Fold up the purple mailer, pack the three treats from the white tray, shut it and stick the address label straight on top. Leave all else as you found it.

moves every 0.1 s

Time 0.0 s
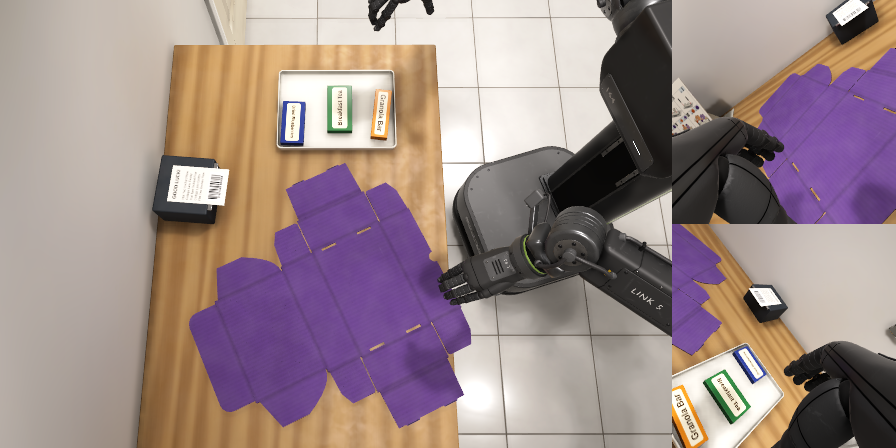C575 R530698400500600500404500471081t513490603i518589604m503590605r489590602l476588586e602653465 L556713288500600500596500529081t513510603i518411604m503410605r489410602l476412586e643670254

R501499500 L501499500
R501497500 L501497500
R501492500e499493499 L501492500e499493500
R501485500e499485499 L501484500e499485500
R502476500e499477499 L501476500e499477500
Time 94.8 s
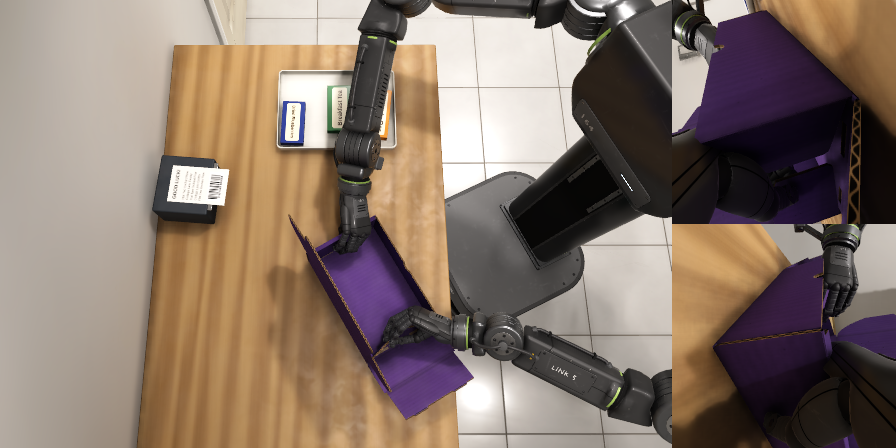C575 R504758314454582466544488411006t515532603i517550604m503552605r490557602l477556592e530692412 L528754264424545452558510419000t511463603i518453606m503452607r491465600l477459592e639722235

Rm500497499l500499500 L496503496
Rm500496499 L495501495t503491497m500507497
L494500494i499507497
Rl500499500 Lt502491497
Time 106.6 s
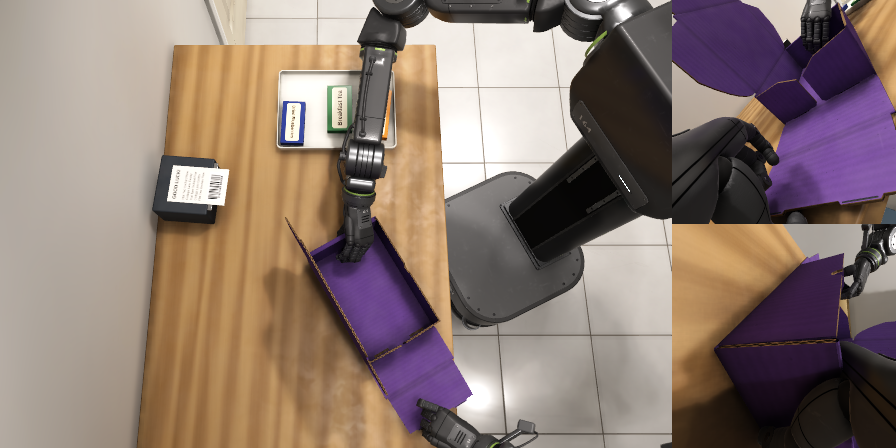C575 R505760311450582473545498411024t513521605i517558605m503558605r489558602l477560592e530694409 L546759230477596515581527448030t513490591i513432591m505464562r492466556l482467550e642699221

L501511507500500501500
L500511508
L499507509501500502500
L497502510502500503500
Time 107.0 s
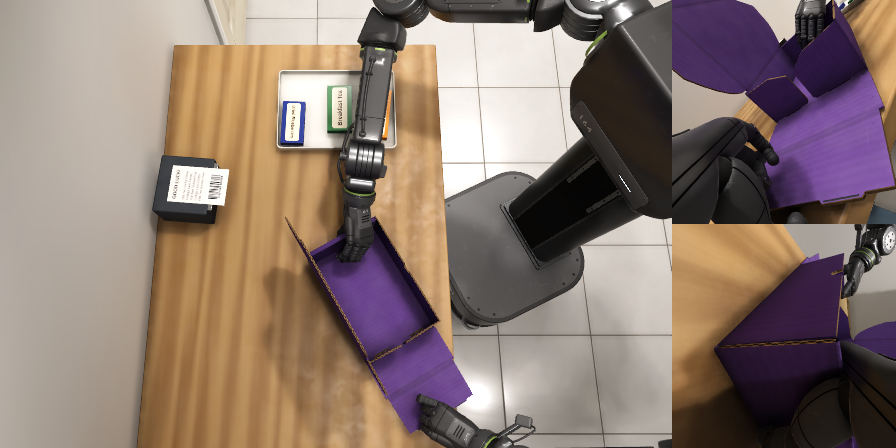C575 R505760311450582473545498411024t513521605i517558605m503558605r489558602l477560592e530694409 L546762232476596516581528448030t513490591i513432591m505464562r492466556l482467550e642700222

L497492509503500505500
L497483507504500507500
L498475506506500510500
L498473506507500511500
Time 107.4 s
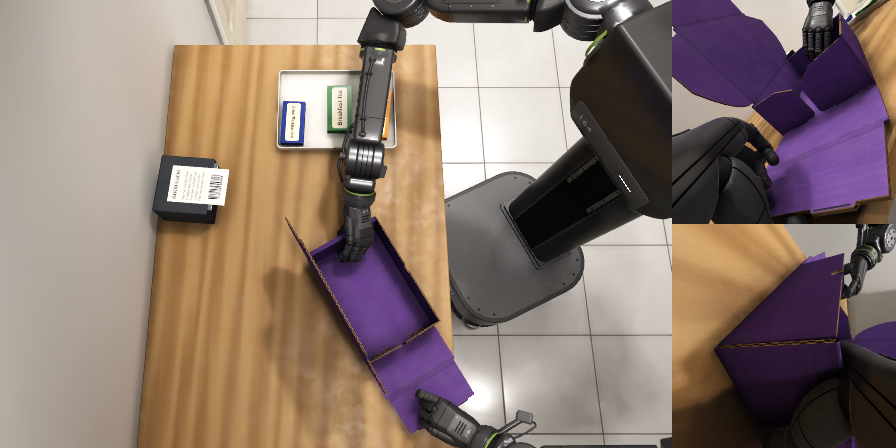C575 R505760311450582473545498411024t513521605i517558605m503558605r489558602l477560592e530694409 L545758235469593520578536449030t513490591i513432591m505464562r492466556l482467550e644701222

Rt500500499 L498473507507500510500
L496474509505500507500
L494475511
L493476514
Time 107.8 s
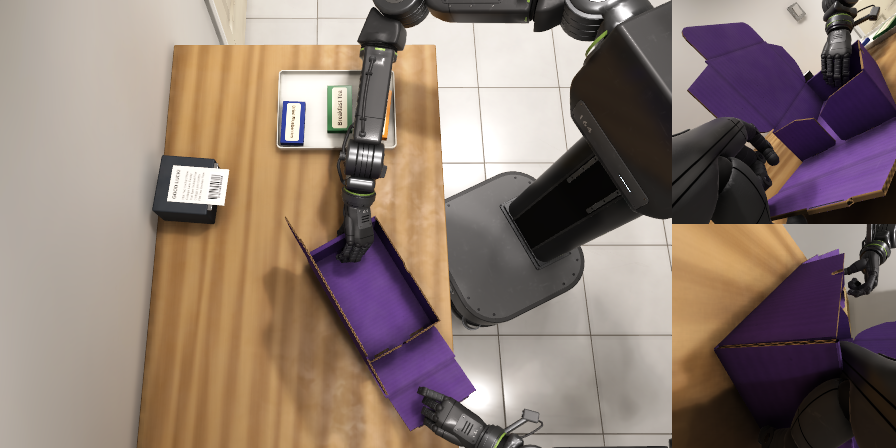C575 R505760311450582473545498411024t513521604i517558605m503558605r489558602l477560592e530694409 L544750237461589526575546452030t513490591i513432591m505464562r492466556l482467550e647701222

L492476515
Rt499500501 L491476516
Ri501499500 L493481514e495489496
hold
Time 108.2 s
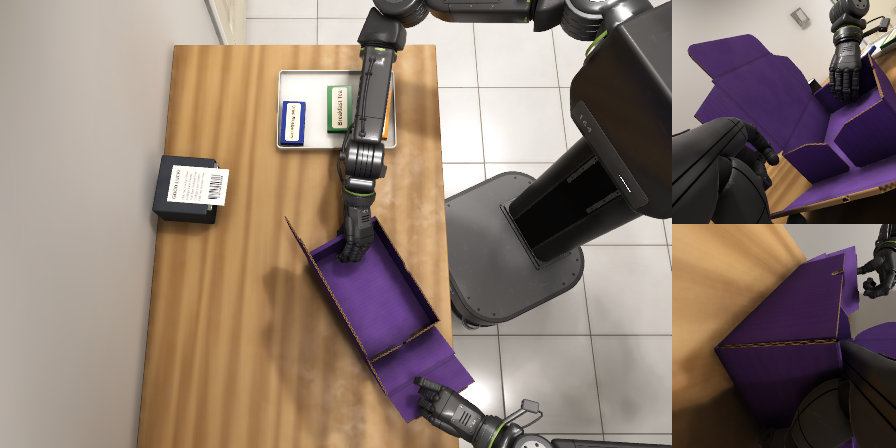C575 R505760311450582473545498411025t512521604i517558605m503558605r489558602l477560592e530694409 L541742242461588526574547452030t513490591i513432591m505464562r492466556l482467550e646698220

hold
hold
hold
Rt501501500 L495490511
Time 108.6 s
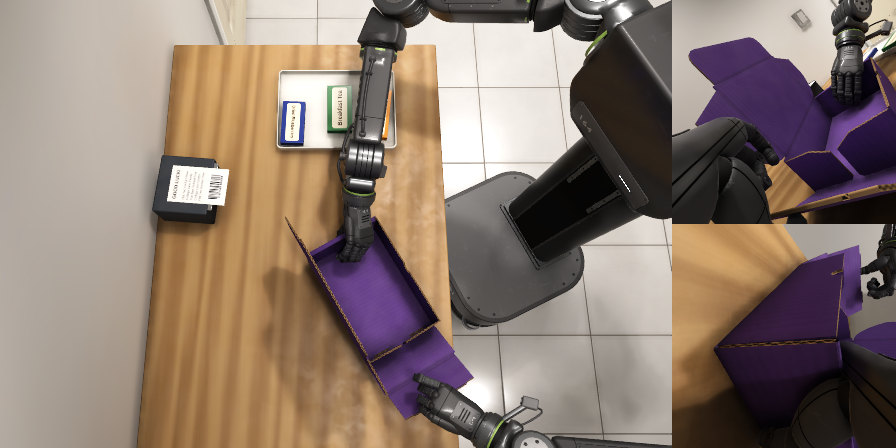C575 R505760311450582473545497411025t512521605i518558605m503558605r489558602l477560592e530694409 L541741242461588526574547452030t513490591i513432591m505464562r492466556l482467550e646696220

L490480522500499500500
L484474533499499499500
L480474539
L477479543498500497500
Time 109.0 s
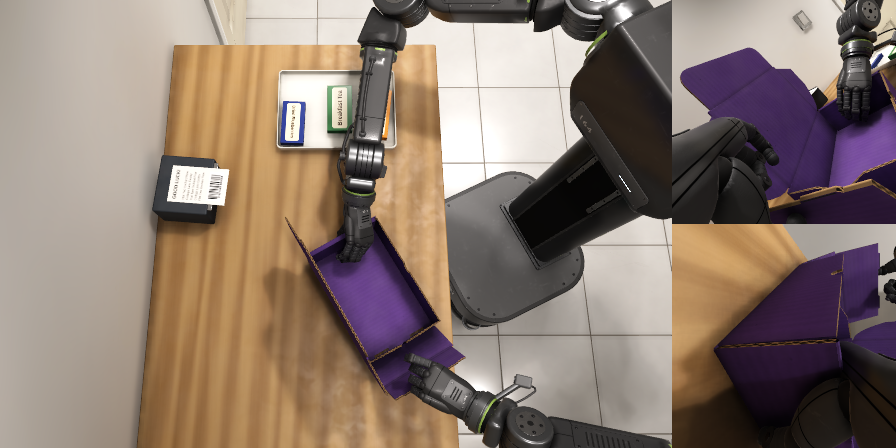C575 R505760311450582473545498411024t513521605i518557605m503558605r489558602l477560592e530694409 L536734252461589525575546453030t513490591i513432591m505464562r492466556l482467550e642693219

Ri499500500 L475483545497500496500
L476489543497500495500e461482502
L479494537497500495500
L486497525
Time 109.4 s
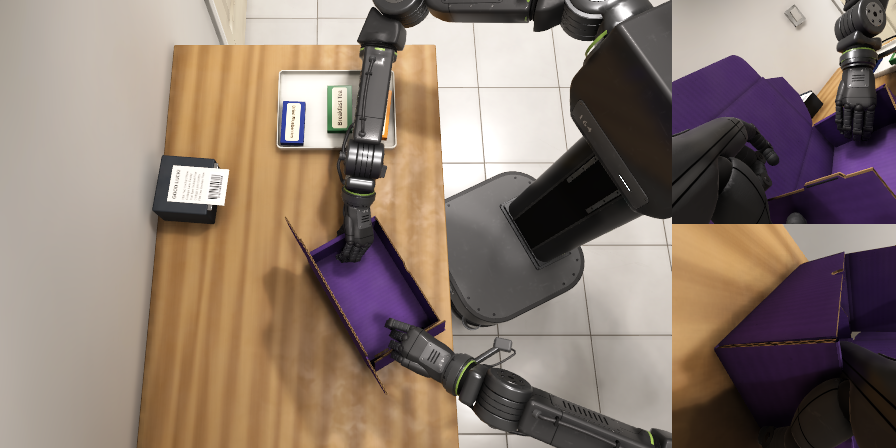C575 R505760311450582473545498411024t513521605i517557605m503558605r489558602l477560592e530694409 L528730265466592522577540451030t512490591i513432591m505464562r492466556l482467550e630688219

L494499511498500498500
L507498488497500496500
Ri501500500 L519497469495501493500t501500500
L528493455494504491500
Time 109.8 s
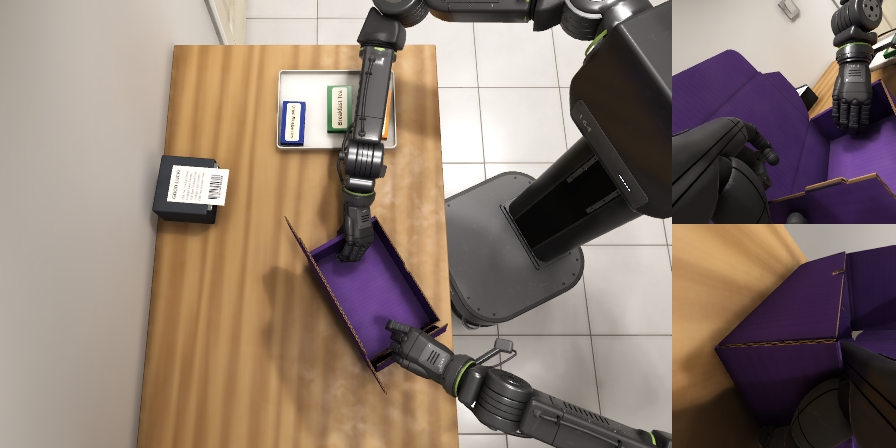C575 R505760311450582473545498411024t513521605i517557605m503558605r489558602l477560592e530694409 L531730261471594518579534449030t513490591i513432591m505464562r492466556l482467550e630686219

Rt500500499 L533490451493509491500
L536487451494513491500
L535487454495515492500
L526490468496511495500e512491497
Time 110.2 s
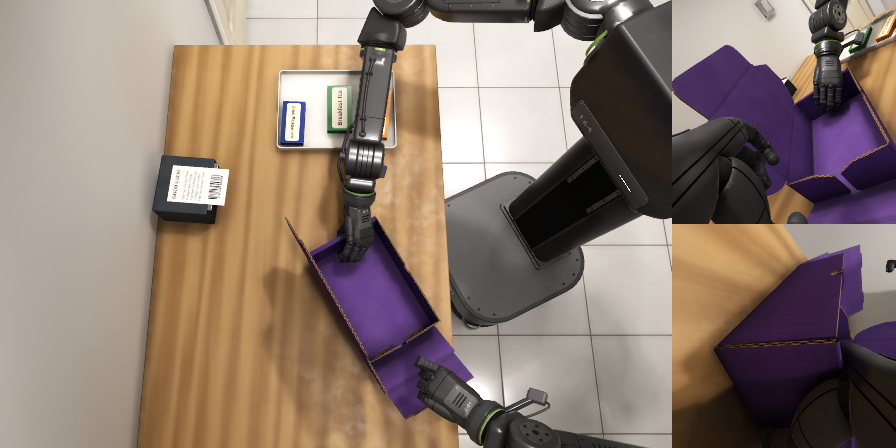C575 R505760311450582473545498411024t513521604i518557605m503558605r489558602l477560592e530694409 L543726245483597515574523437030t513490591i513432591m505464562r492466556l482467550e638683217

Ri500501500 L514494483498507497500
Rt500499501
hold
hold
